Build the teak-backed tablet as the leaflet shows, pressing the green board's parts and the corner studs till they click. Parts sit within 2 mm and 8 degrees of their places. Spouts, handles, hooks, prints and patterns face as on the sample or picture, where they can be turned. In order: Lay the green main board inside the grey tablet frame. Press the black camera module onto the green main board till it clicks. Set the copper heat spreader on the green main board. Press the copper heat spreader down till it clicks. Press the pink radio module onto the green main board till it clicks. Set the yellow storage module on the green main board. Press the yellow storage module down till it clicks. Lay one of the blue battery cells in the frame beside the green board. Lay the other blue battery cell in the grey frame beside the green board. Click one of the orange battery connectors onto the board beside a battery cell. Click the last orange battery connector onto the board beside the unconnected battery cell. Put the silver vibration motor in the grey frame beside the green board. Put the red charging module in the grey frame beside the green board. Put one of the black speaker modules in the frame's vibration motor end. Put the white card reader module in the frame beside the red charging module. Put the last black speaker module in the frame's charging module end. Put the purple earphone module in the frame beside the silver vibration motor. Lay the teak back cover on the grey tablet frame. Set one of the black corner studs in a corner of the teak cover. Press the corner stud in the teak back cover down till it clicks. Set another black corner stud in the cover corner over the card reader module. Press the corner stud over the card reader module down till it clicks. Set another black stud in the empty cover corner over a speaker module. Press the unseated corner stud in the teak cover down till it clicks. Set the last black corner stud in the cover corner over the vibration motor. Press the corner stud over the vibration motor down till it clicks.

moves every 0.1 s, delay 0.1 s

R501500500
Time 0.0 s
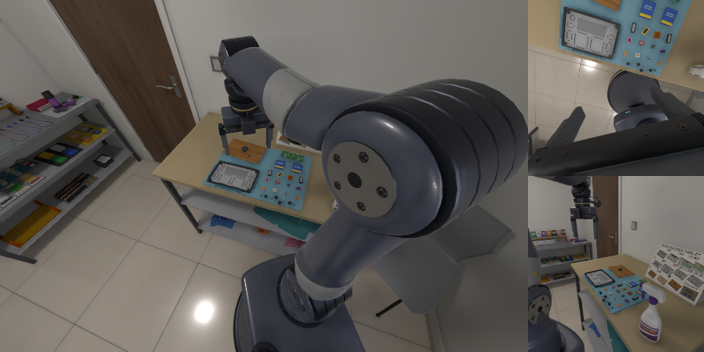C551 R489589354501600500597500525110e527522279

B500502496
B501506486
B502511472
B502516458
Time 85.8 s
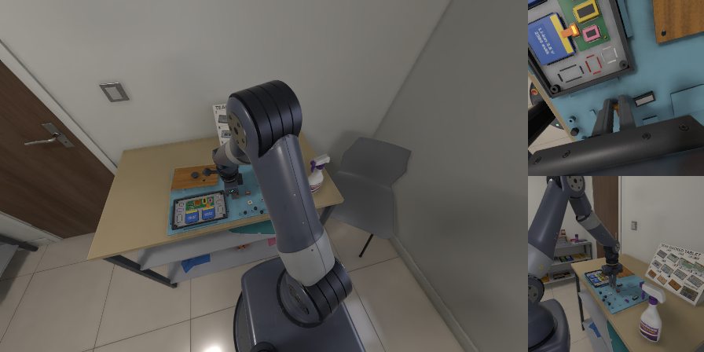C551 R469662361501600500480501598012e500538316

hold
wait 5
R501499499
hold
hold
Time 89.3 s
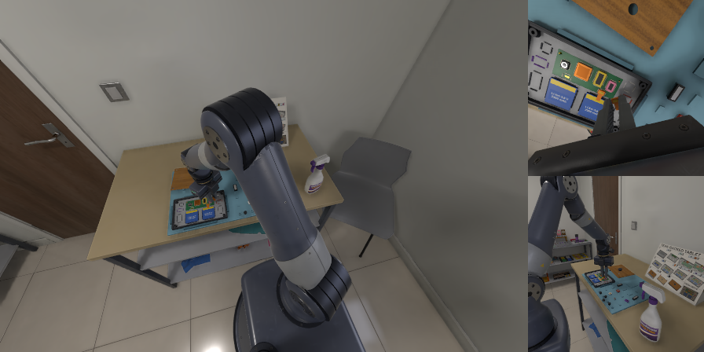C551 R445656353501600500564499577011e489540310

R468501489500533501500
R471502489500531500500
R476501491500526500500
R483501493500519501500
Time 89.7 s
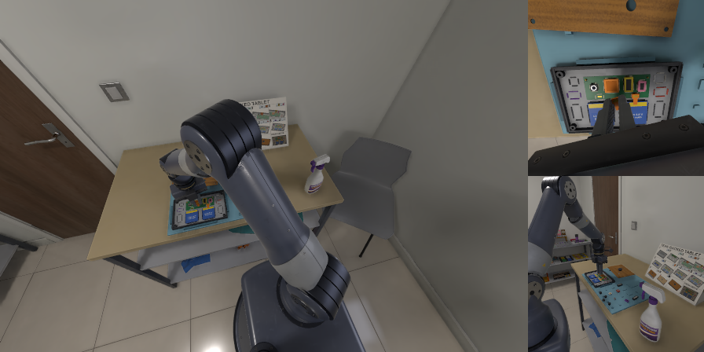C551 R433656349501600500590499543011e484543309

R490500496500512501500
R496499498
hold
hold
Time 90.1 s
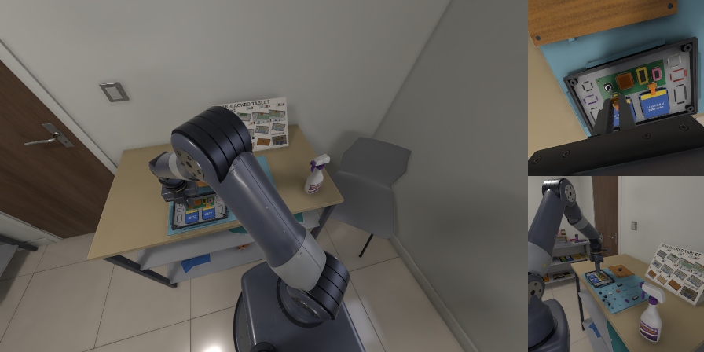C551 R428657347501600500597499525011e481545308

hold
R501504500
R501508500
R501509500
R501508499
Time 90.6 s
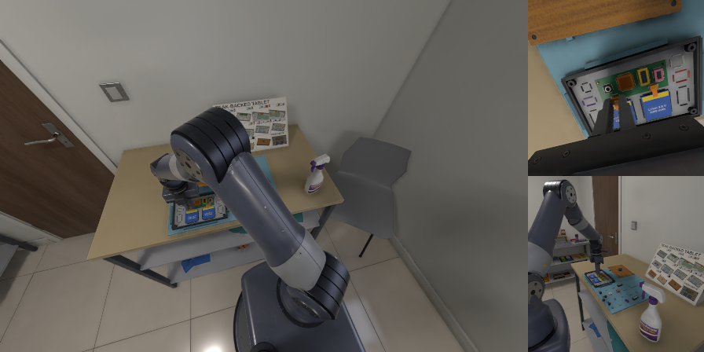C551 R428659347501600500597499525011e480545309

R501507499
R501506500
R502506500
R502508499
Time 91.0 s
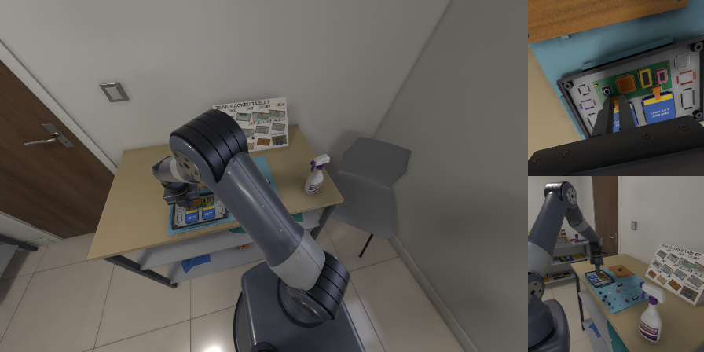C551 R428662347500600500597500525011e479547310

R502511499
R502513499
R502514499
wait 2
R502507499
R501501500501500500510
